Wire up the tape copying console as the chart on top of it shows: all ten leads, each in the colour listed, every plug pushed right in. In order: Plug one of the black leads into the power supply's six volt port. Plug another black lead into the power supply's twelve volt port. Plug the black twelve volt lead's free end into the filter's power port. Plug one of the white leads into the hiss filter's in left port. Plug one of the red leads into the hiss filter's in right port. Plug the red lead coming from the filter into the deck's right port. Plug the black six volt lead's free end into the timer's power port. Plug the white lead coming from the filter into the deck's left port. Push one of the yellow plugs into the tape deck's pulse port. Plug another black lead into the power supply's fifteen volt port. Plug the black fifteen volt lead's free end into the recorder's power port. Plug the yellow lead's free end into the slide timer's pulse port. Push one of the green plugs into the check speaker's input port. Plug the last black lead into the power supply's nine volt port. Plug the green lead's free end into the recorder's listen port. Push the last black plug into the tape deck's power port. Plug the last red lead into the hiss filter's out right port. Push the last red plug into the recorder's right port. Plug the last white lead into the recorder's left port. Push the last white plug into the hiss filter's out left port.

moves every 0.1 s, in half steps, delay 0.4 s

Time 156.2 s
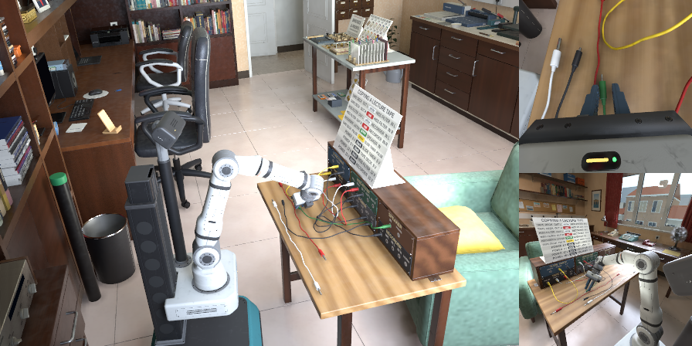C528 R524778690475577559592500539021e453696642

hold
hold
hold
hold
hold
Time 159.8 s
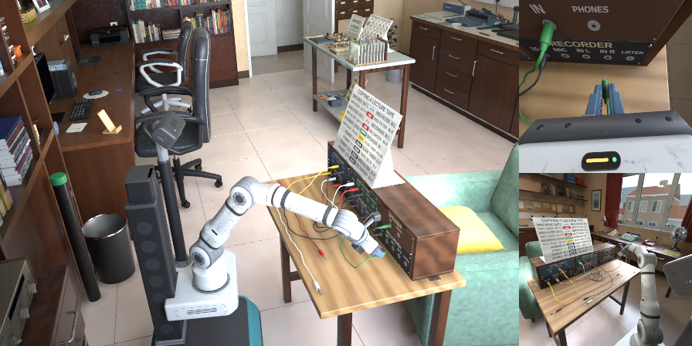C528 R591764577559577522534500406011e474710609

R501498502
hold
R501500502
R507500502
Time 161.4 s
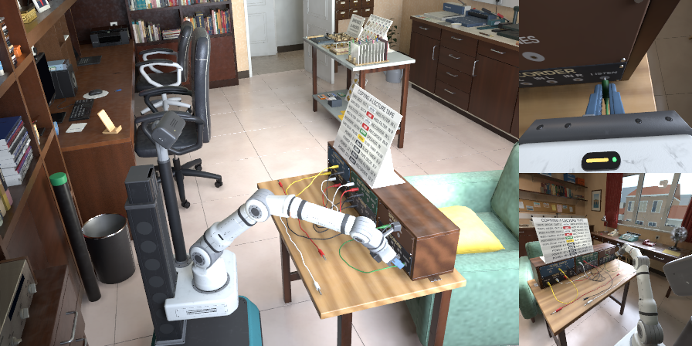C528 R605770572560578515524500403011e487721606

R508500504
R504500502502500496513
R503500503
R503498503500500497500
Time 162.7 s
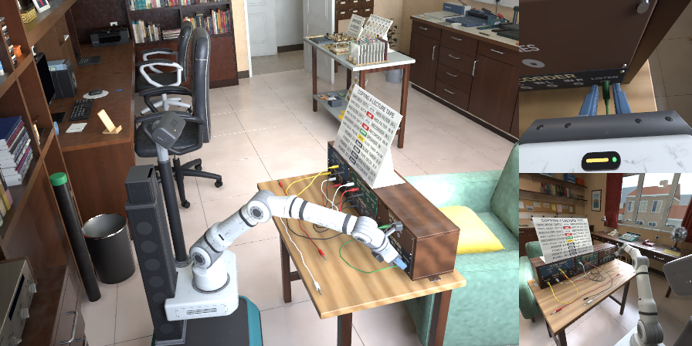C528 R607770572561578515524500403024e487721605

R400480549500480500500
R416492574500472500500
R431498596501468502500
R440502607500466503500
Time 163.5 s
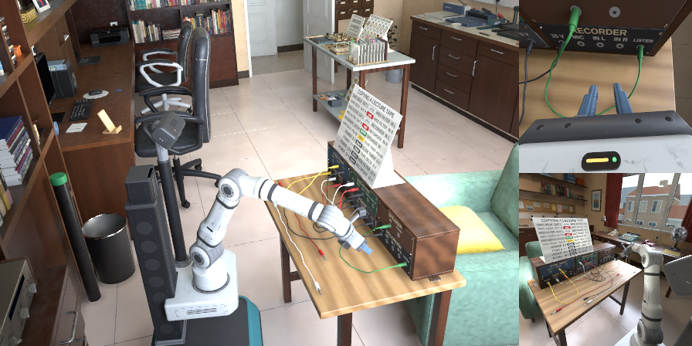C528 R576760585558577527542500409027e462702616

R440500607501464502500
R439500608500466500500
R440502607500466500500
R437500606501464502500
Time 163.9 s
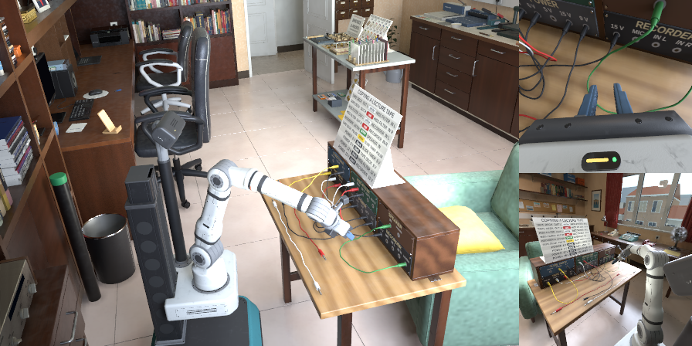C528 R564759607550577539562500422027e452697624

R439500605501464502500
R439500605501466502500
R439500605500466500500
R438500603500466500500
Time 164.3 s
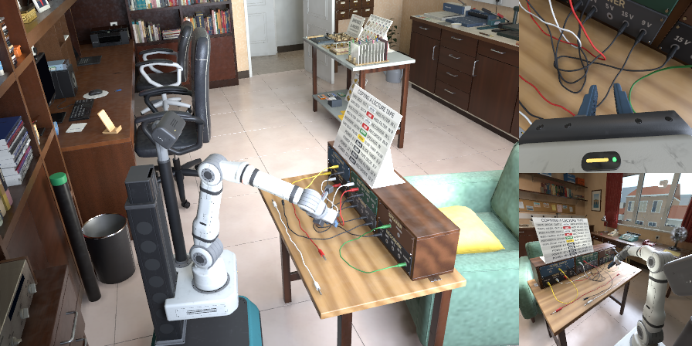C528 R551760629539577550579499439027e443694631

R438500603501464502500
R438500603501464502500
R438502603501466502500
R435504603500466500500
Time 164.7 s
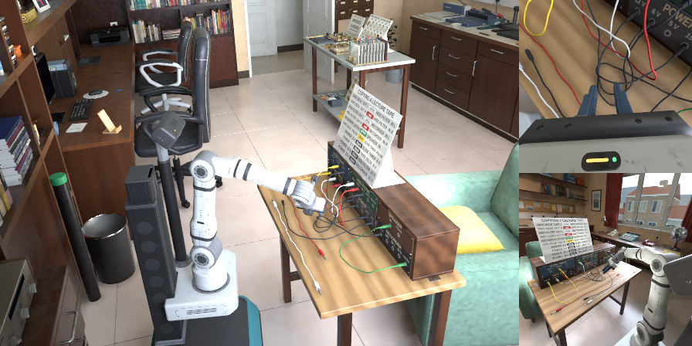C528 R538760650526577558592500460027e434693636

R435510600500466500500
R436514595501468502500
R439516587501470502500
R452514568503476500500
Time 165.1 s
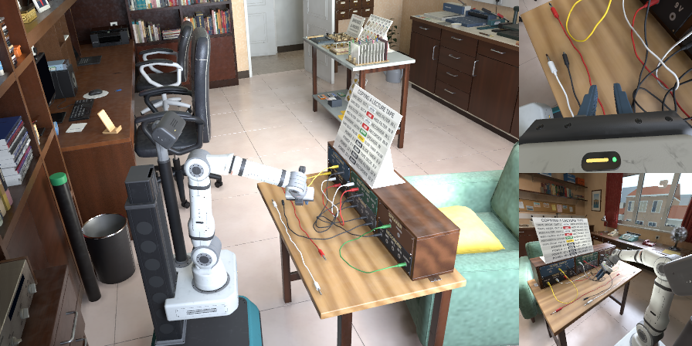C528 R525760672511577563599500483027e428692638

R466510546502484499500
R484506524500492500500
R495502509
hold
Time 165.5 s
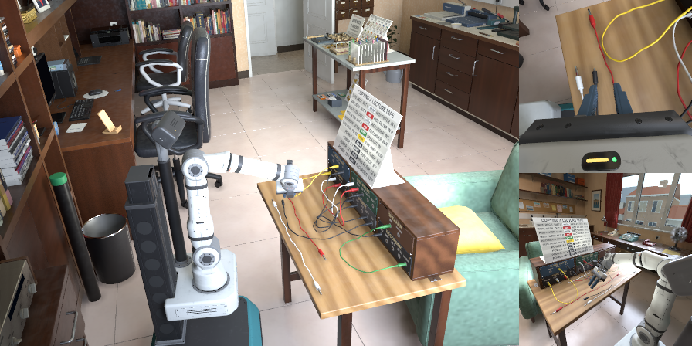C528 R512763691496577564600500506027e425692638

hold
R499518508501504502496
R499536514501508502500
R497550515500508500500
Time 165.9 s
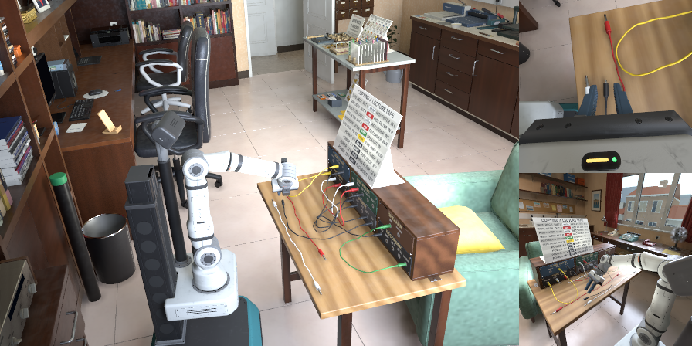C528 R507764697492577563599500513027e425692638

R496552511500506500500
R498546507
R498534501
R500518500
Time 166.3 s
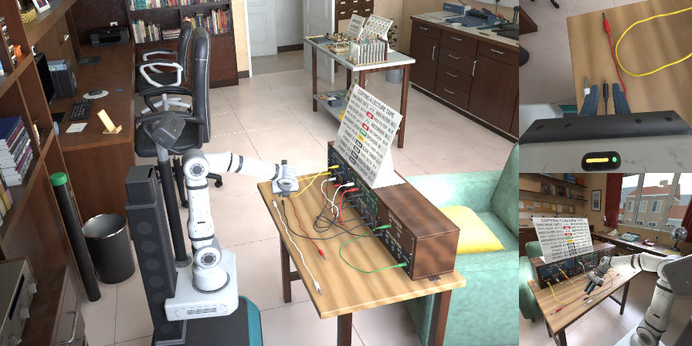C528 R507768699493577564599501511023e426692638

hold
hold
R500500500499500498478
hold
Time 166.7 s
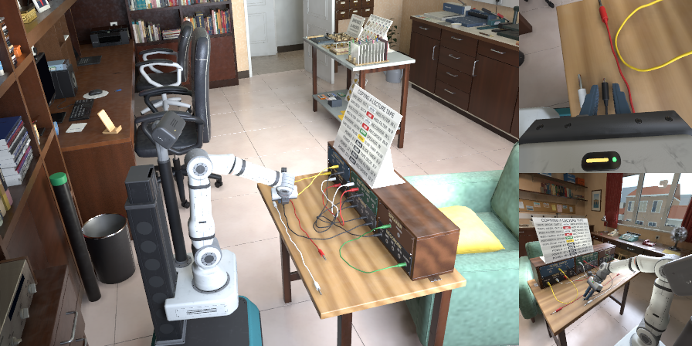C528 R507777700494577564600501508023e429692639

hold
hold
hold
hold
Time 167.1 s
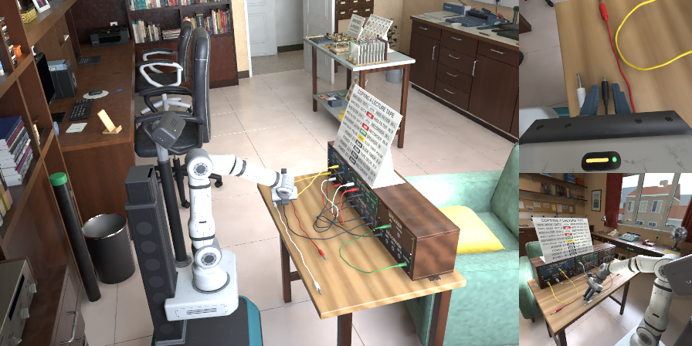C528 R507778700495577564600500508023e429692639

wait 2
R502476499
R504448499500502500500
R513418500500510500500
R524402501500518500500
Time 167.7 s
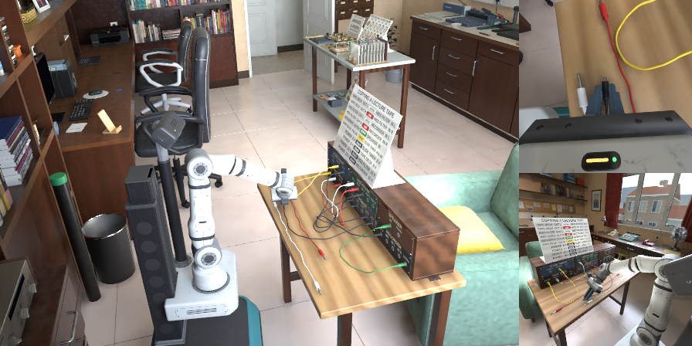C528 R507778700495577564600500508010e429692639

R535394502501526502500
R545400501503530500500
R552424501500536500500
R557450500500538500500
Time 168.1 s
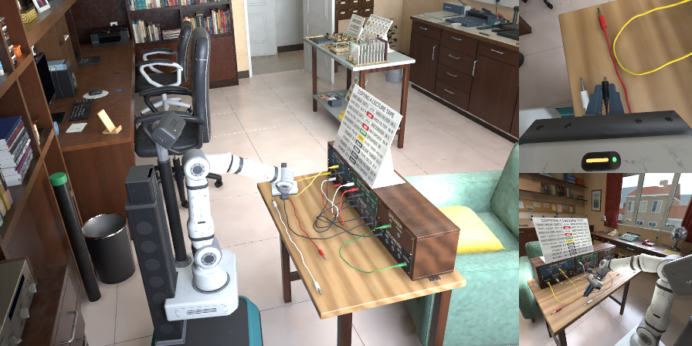C528 R508768700497577564600500505010e425692638

R557476500500540500500
R558492498500540500500
R558498498500540500500
R558500498500540500500
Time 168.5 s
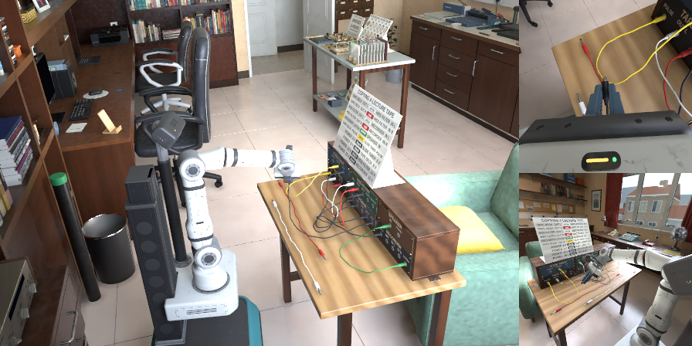C528 R517749700510577563599501484010e422692637

R558500498502540499500
R557500497499540498500
R557500497499540498500
R557498497500540500500
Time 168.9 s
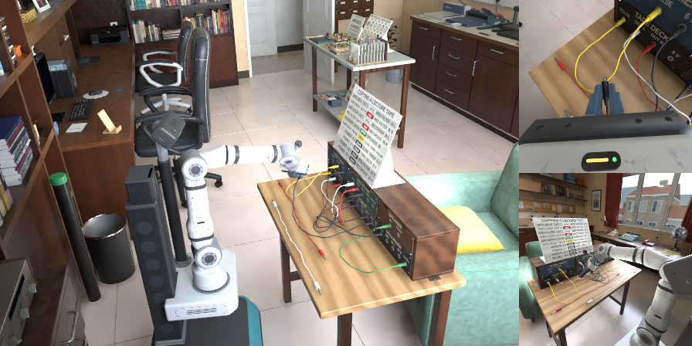C528 R529746700527577558590501457010e425692638

R556500495500540500500
R556500495500542500500
R554500497500542500500
R556500495500540500500
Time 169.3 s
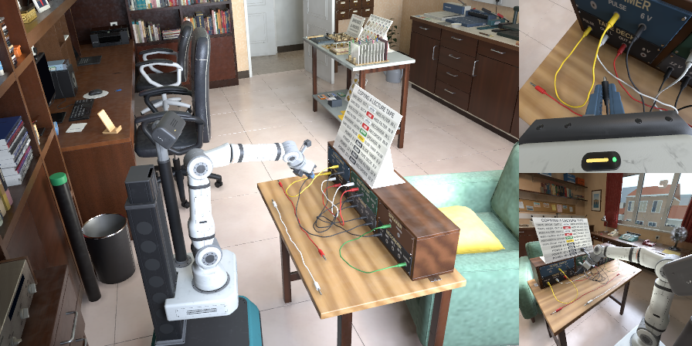C528 R541746700542577547574500433010e429692640

R555508494500540500500
R553522495500538500500
R546550499500532500500
R537574501500522500500
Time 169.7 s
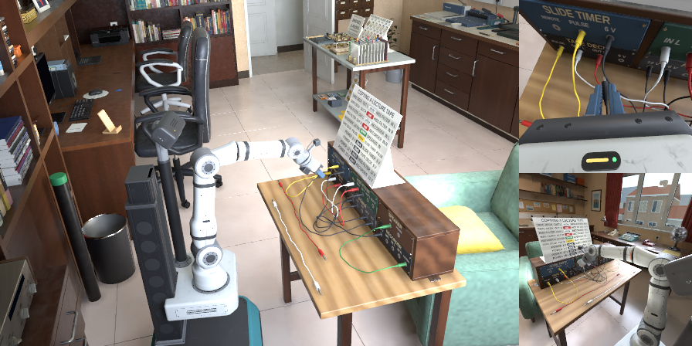C528 R552746699554577533552500415010e435693643

R525584502
R519580505
R517562512
R517542517
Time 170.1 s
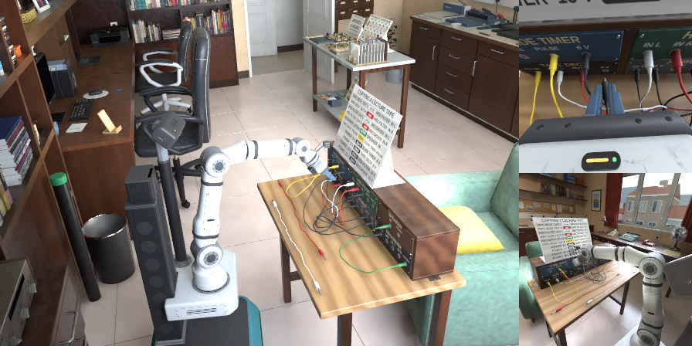C528 R563751698560578518528500404010e444694647

R509520514
R504504505
R500498500
hold
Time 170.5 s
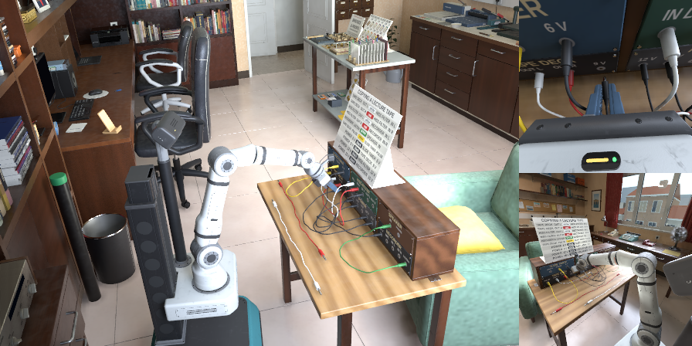C528 R568767700561578515524500403010e451697651

hold
R508500501
R515500503500502497500
R518502503
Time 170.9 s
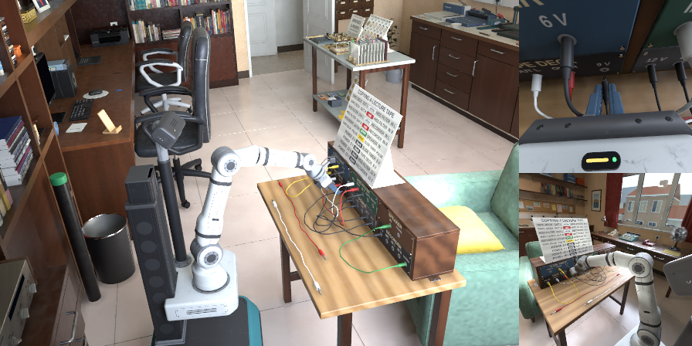C528 R569769701561578516524500403010e453697652

R514500504
R515498503
R517498504
R521500503500500500500
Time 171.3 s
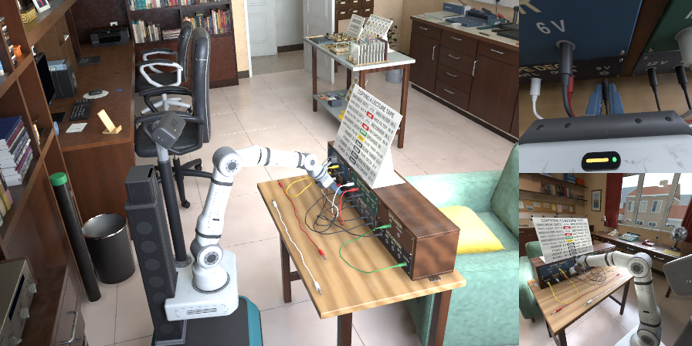C528 R571770702562577515524500403010e454698653

R525500505
R522500505
hold
hold
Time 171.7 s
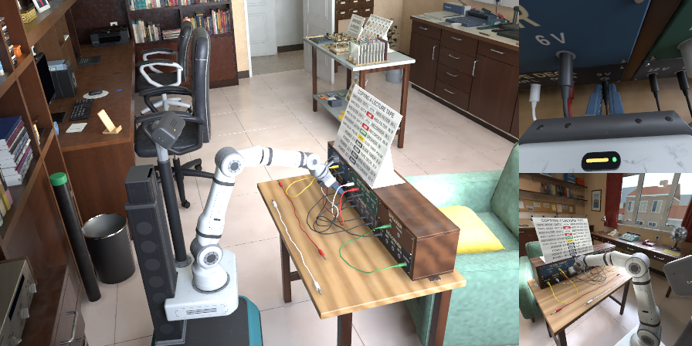C528 R574769702561578515523500403010e457699654

R508500501
R503500500502500496514
hold
hold
hold
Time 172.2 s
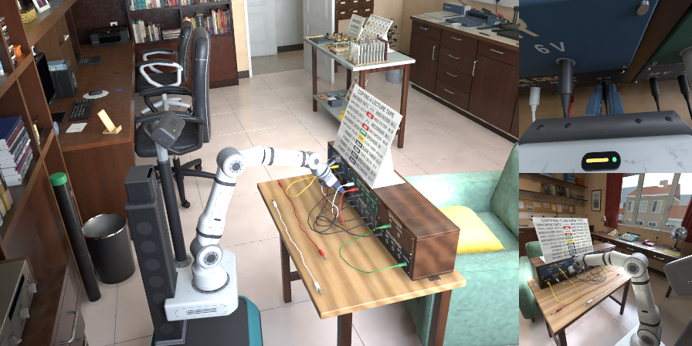C528 R575769703560578515524500403010e458700654

R497496500
R482484497
R462466492
R440444487500498500500
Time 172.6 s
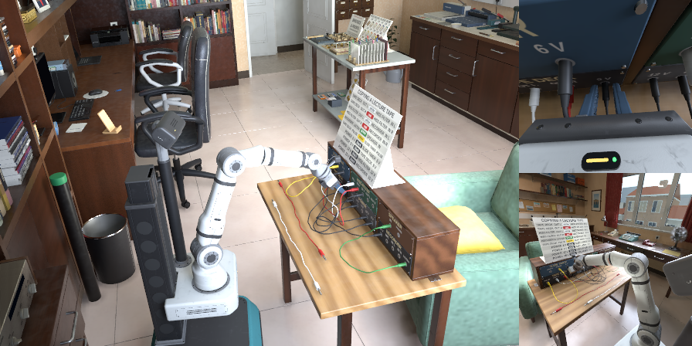C528 R575770703562577515524500403024e458699654

R426428489500494500504
R420418494500488500500
R418422501498484501500
R427442516498474501500
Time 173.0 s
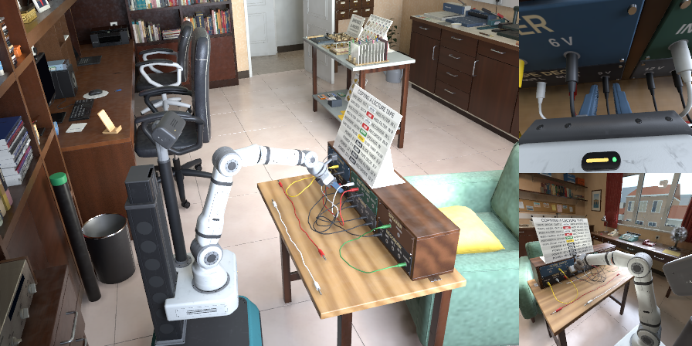C528 R570765702562577515524500403024e454698653

R438464528500464500500
R451486538501460502500
R458494540500460500500
R462500542500458500500
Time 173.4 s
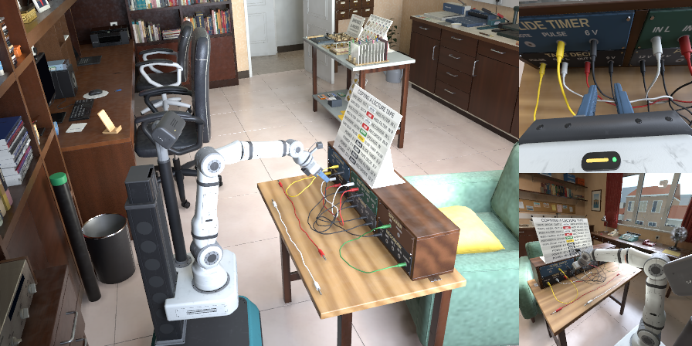C528 R554749701560577521533500405028e438693645

R461500540500458500500
R461500540500460500500
R459500539500460500500
R459500539501458502500
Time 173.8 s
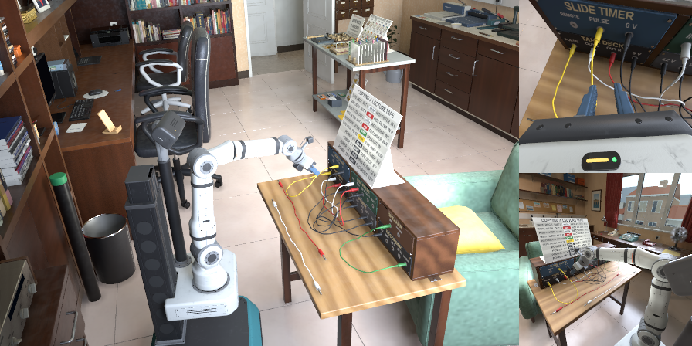C528 R544746708553577537557500418028e432692642

R459498539501458502500
R461500537500460500500
R458500537500460500500
R458500537500458500500
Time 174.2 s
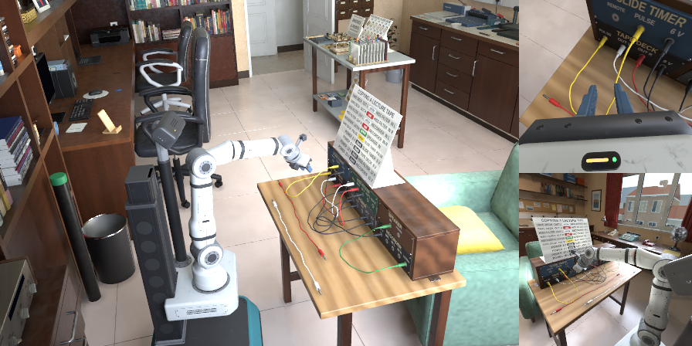C528 R535746716540577550578500438028e431692641

R460500536500458500500
R460502536502460499500
R458508534500460500500
R456522534500460500500
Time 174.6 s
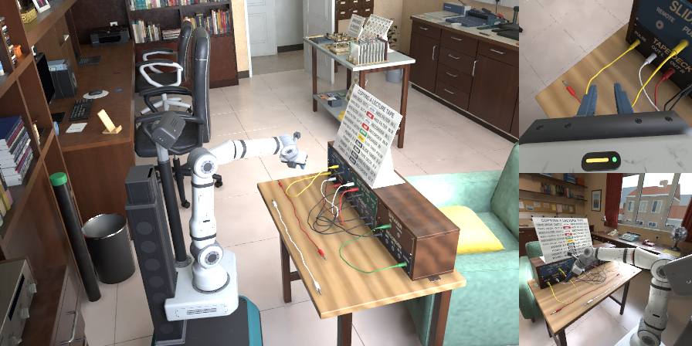C528 R527746724523577559593500463028e432692642

R454540533500460500500
R453560531501460502500
R455570530501464502500
R464564522500472500500
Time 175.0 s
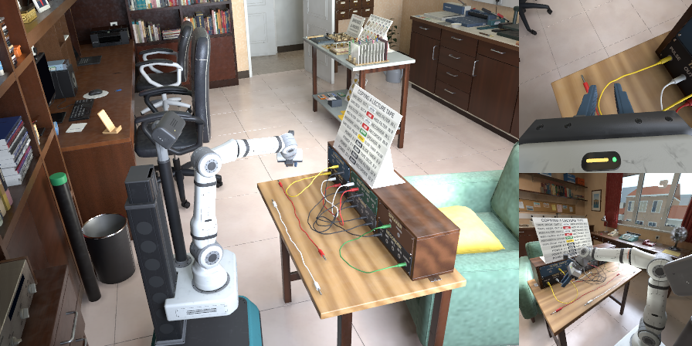C528 R518747732506577564600500492028e435693645

R473548514500480500500
R487526506
hold
hold
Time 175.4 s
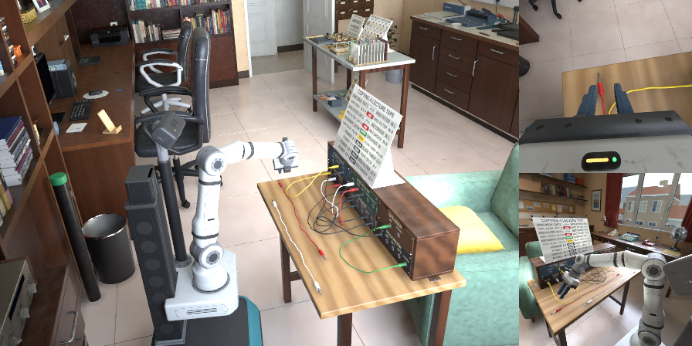C528 R509759738488576563598500518028e440694648

R500498500
R498502501500500500496
R498518507
R496536514
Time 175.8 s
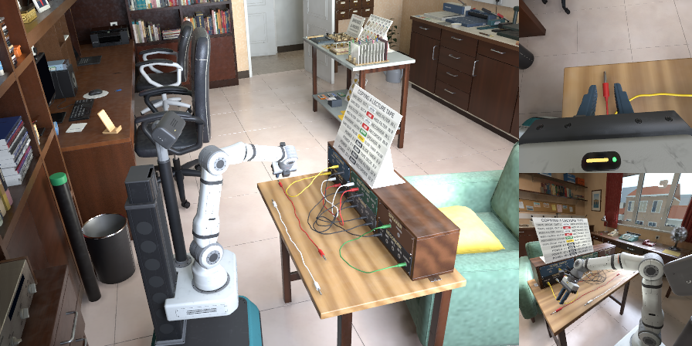C528 R506764739484576562597500525028e442694650

R496550517
R495554512
R498546507
R498532501
R500516500
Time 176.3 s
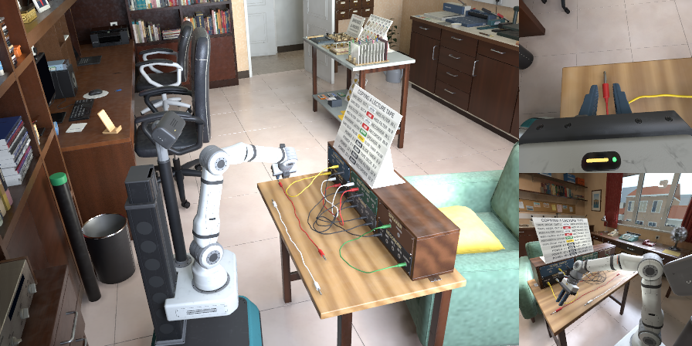C528 R506768740484576562597500525024e443695651

hold
hold
R500500500500500500476
hold
